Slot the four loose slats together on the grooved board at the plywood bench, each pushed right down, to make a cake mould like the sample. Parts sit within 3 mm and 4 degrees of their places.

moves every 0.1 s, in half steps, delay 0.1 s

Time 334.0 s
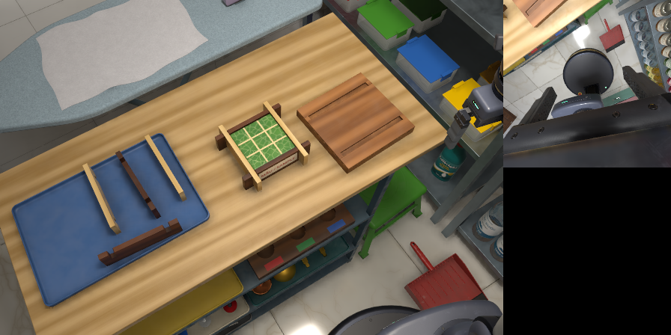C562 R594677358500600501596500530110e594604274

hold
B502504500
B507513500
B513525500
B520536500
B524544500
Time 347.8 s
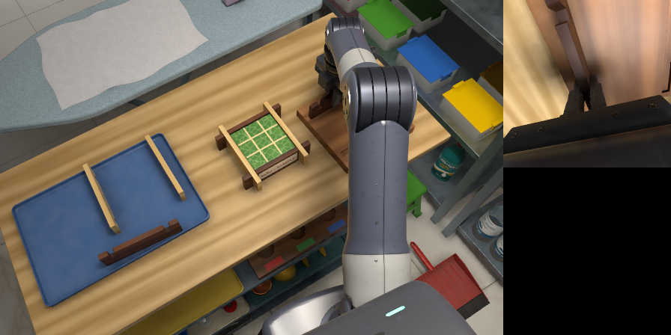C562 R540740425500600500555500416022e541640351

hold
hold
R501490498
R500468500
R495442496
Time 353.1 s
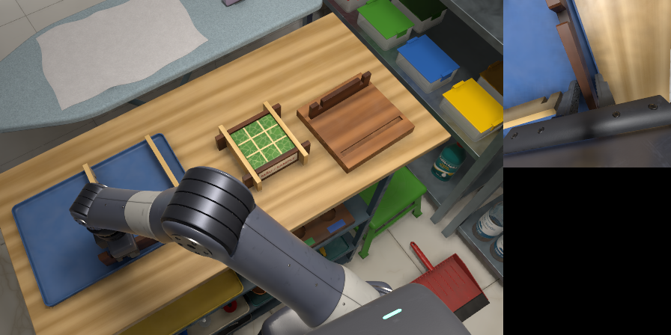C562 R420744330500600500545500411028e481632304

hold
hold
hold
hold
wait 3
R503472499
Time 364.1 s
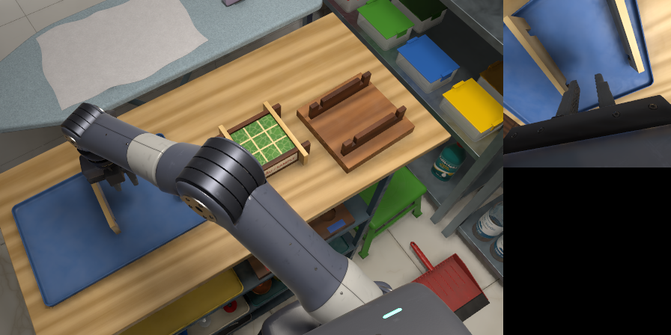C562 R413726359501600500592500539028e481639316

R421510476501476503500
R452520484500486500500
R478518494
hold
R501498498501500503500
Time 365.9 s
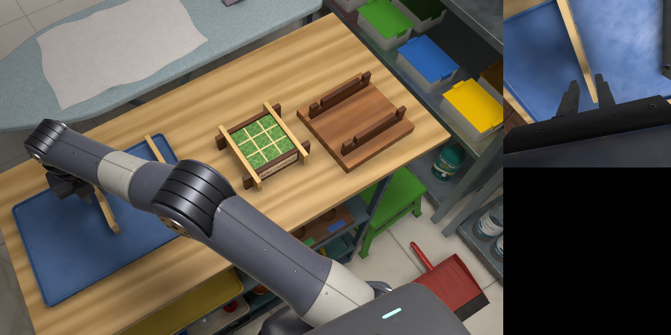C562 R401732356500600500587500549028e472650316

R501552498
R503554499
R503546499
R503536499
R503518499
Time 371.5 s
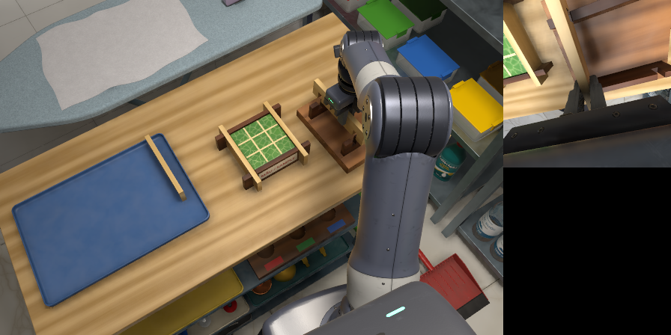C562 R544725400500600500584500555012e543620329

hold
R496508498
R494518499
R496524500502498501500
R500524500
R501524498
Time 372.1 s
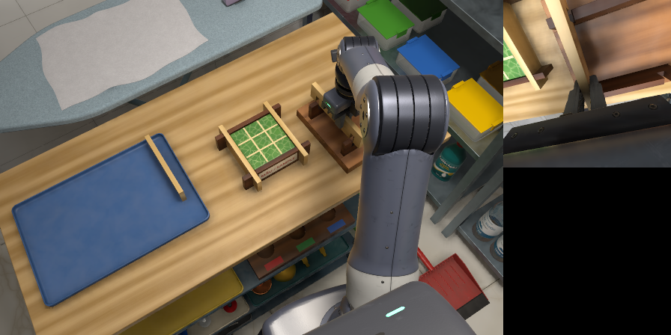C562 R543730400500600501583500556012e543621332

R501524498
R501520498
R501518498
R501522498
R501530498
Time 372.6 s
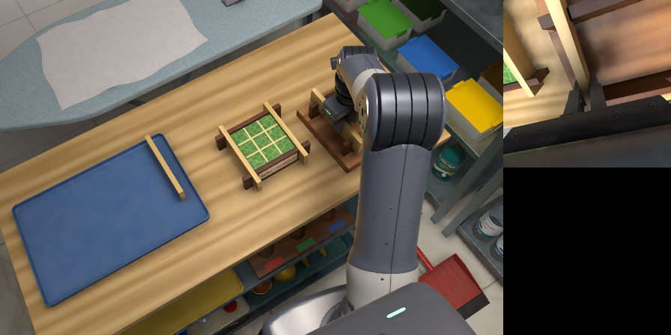C562 R544736400499600501583500555012e543623334

R499530502
R500520500
R498510499
R501506498502500501500
hold
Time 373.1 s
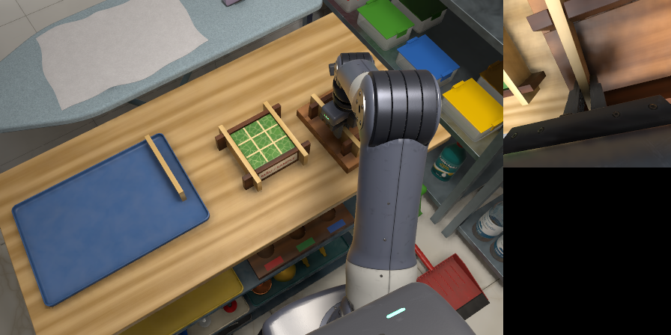C562 R543740400500600500583500555012e543625337

hold
R500498500500500500500
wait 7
R501500498500500500516
hold
hold
R501498498
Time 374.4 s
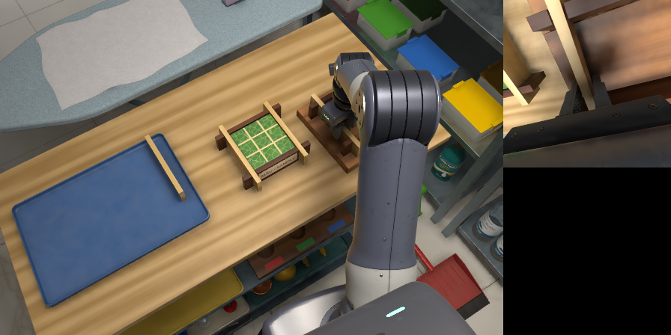C562 R543740400500600500583500555028e543625337

R501494498
R501476498
R499454497
R489430495502500501500
R473418492
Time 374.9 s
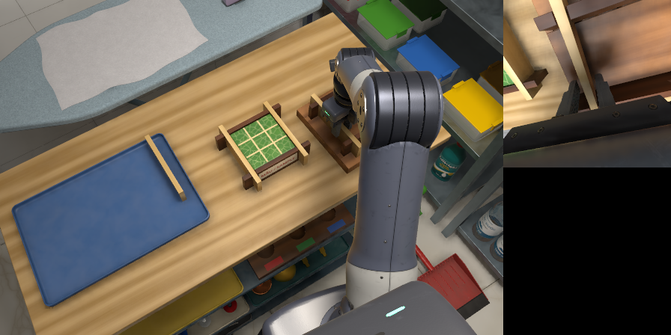C562 R543733400500600500583500555028e542621332

R443444485
R415480478
R402498474498502499500
R399500475
R401502476
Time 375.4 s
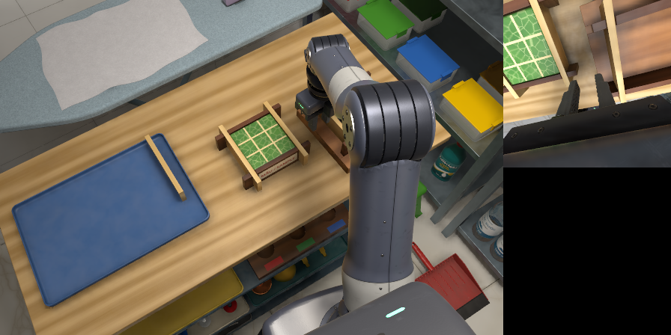C562 R520723395501600500584499555028e533618325

R402502474
R402502474
R399502475
R399502475499502502500
R404502475
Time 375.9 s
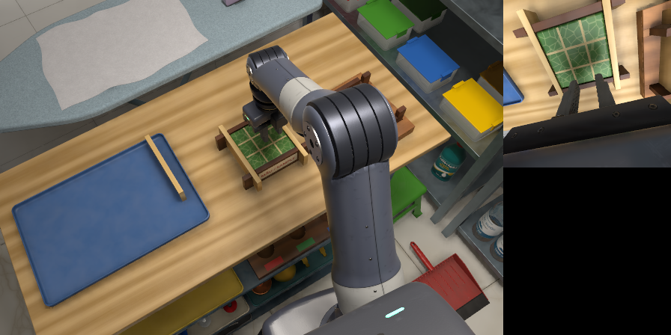C562 R495724389501600500584499554028e521619324

R403502477
R401502476
R401502476
R404502475
R401502476502502501500
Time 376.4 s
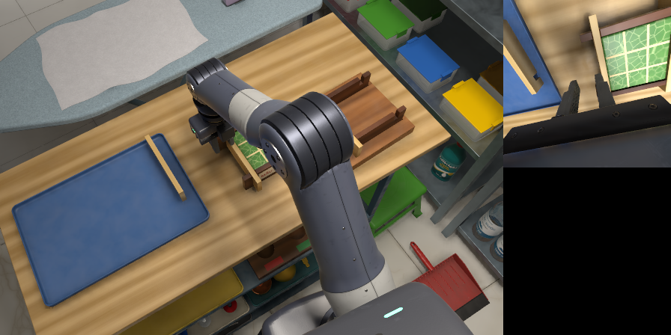C562 R464725382500600500584500554028e508624323

R401502476
R402504474
R412506477
R437514484499500502500
R464520492
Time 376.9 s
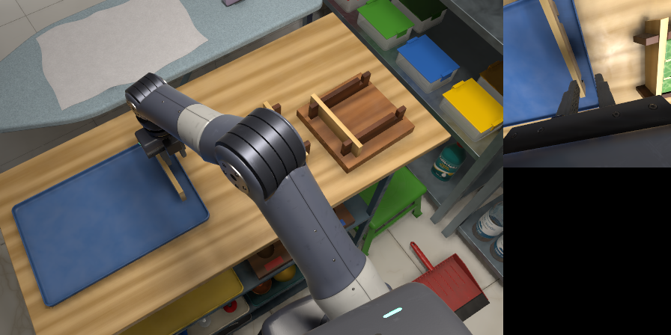C562 R440727376500600500585500553028e495632323

R486514496
hold
hold
hold
hold
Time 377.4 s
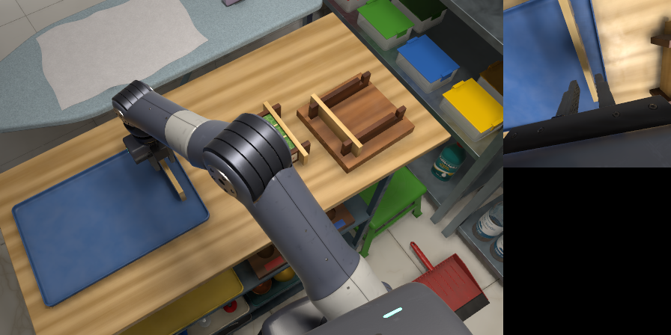C562 R437729376500600500585500553028e493633324

hold
hold
R504498500
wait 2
R503500499
R503518499
R503538499
R500552500
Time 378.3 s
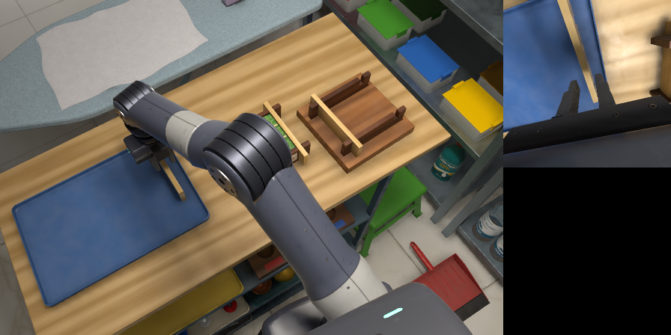C562 R438732376500600500585500553028e492635325

R500554500500500500500
R503548499
R503538499
R503520499
hold
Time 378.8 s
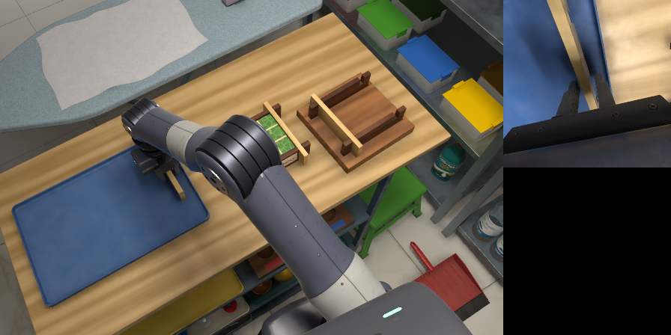C562 R437746376500600500585500553028e489640328

hold
R503496499500500500472
R503498499
hold
hold
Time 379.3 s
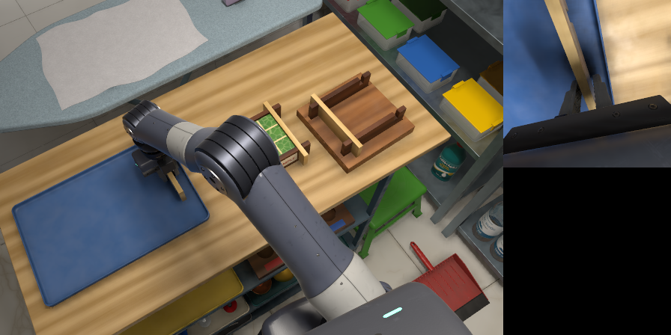C562 R438746376500600500585500553012e489640328

hold
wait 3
R503472499
R503444499
R503416499
R506406501
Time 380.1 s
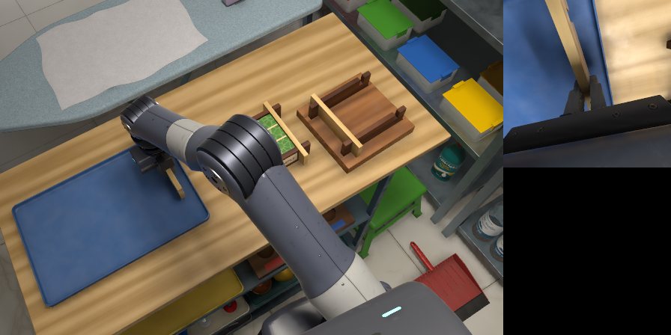C562 R438735376500600500585500553012e492635325

R531414510
R560438517
R584466523
R597488529
R600500531
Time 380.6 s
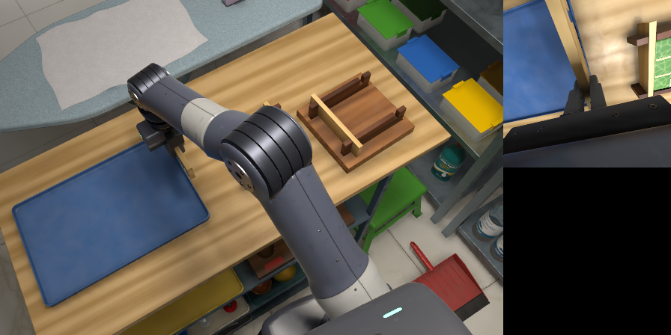C562 R455721381500600500585500553012e504625323

R602500532
R602498532500498500500
R603498530
R603498530
R602498532
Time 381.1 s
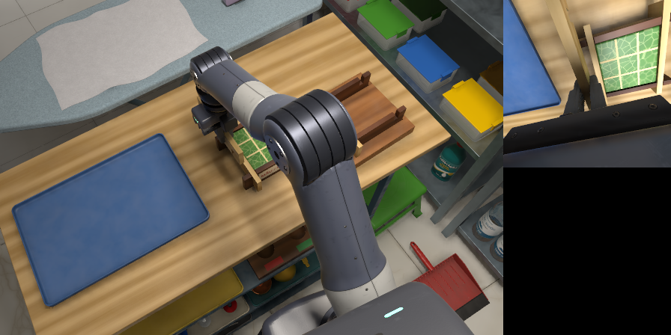C562 R482721390500600500584501554012e517621325

R602498532
R602498532
R600498531
R601500529
R599500528
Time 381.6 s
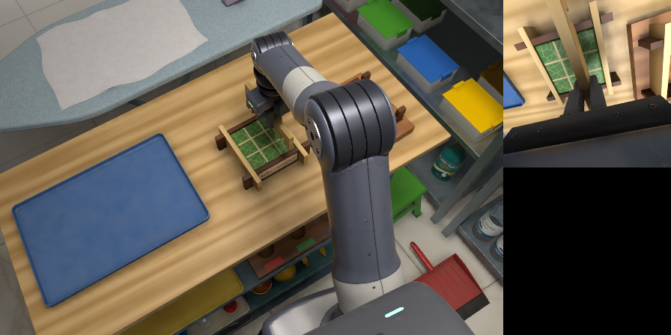C562 R508722398500600500584500554012e529620328

R600498531
R602498532500498500500
R600500531
R602500532
R602498532
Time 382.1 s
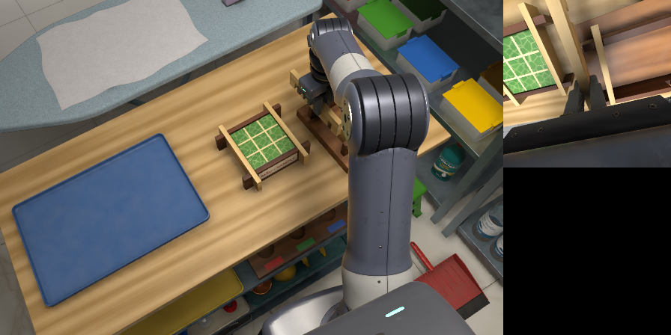C562 R538722408500600499584501555012e541623334

R600498531
R600498531
R600500531502500501500
R594502530
R571510522
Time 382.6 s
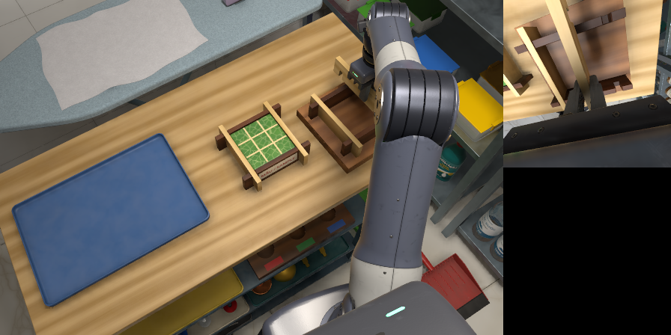C562 R563722416499600500584501555012e553629340

R545516512
R522512506
hold
hold
hold
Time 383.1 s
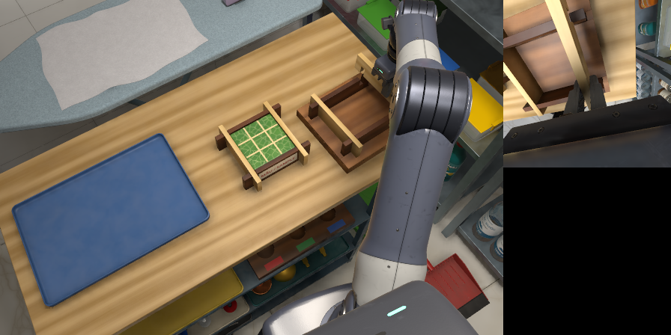C562 R572725419500600500584500555012e556632343

hold
R499498497
R497498497
R495498496
hold
hold
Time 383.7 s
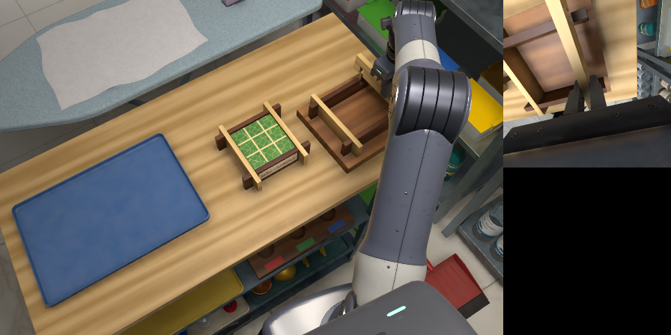C562 R571725418500600500584500555012e556632342

R500498500
R500500500
R501508498501498498500
R499516497
R499522497
R501524498
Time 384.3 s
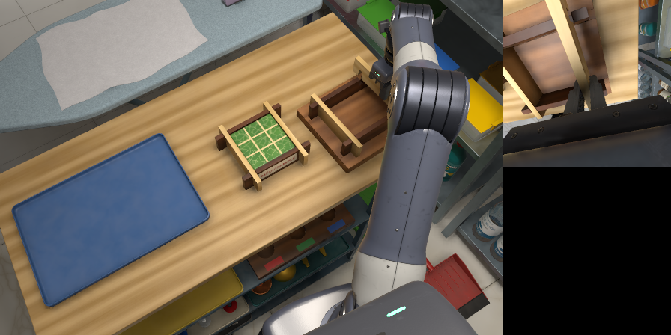C562 R571729418500600500583500555012e556633343

R501524498
R501522498
R501520498
R501518498
R499522497
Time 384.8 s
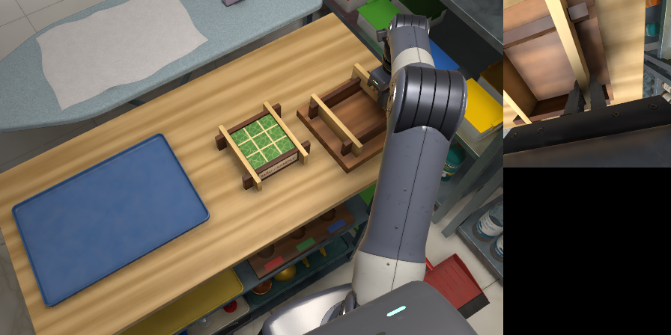C562 R571735418500600500583500555012e556635345

R499526497
R500524500
R500518500
R501508498
hold
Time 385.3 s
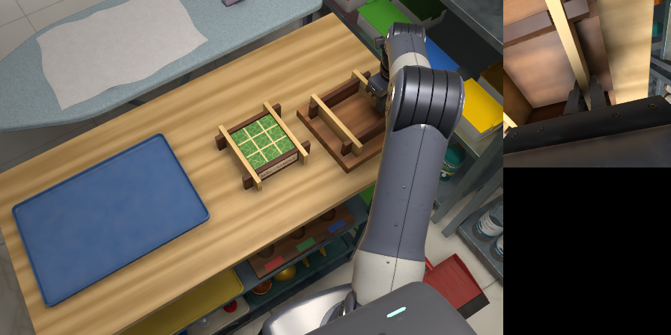C562 R571740418501600500583500555012e556637347

hold
R500498500
hold
hold
hold
R501498498
hold
hold
hold
R501498498500500500516
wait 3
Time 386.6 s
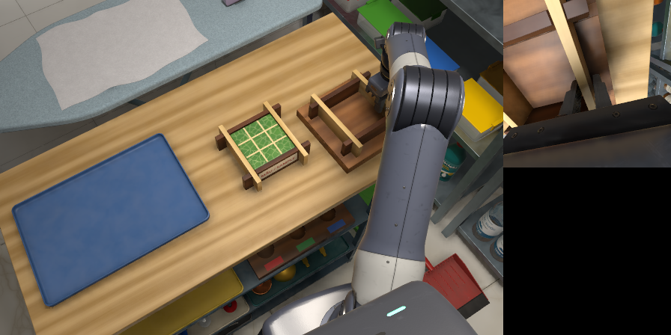C562 R571739418501600500583500555028e556637347

R498496499
R498482499
R499464497
R501440498
R501422498
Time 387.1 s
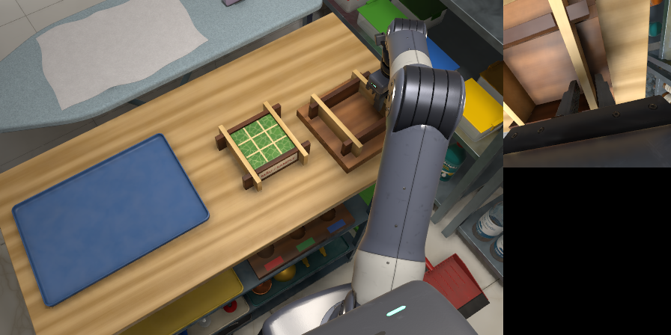C562 R571732419501600500583499555028e556634345

R501414498
R501422498
R501440498
R501458498
R499480497
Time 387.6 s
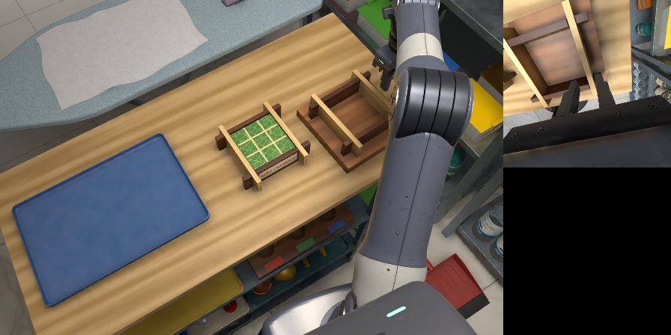C562 R571714418501600500583499555028e555629339

R498492499
hold
hold
hold
hold
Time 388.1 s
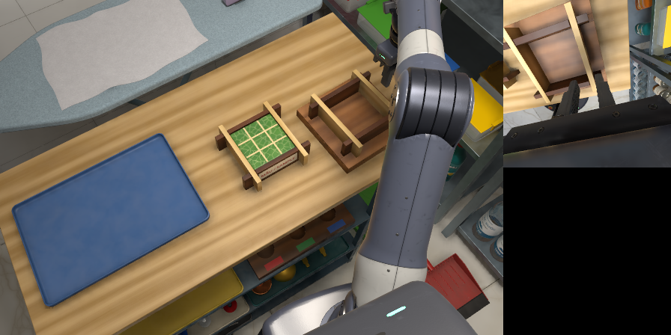C562 R571713418500600500583500555028e555629339

hold
hold
hold
R501498498
hold
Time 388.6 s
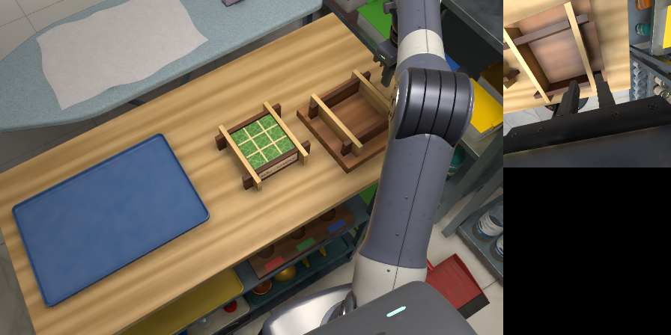C562 R571713418500600500583500555028e555629339

done
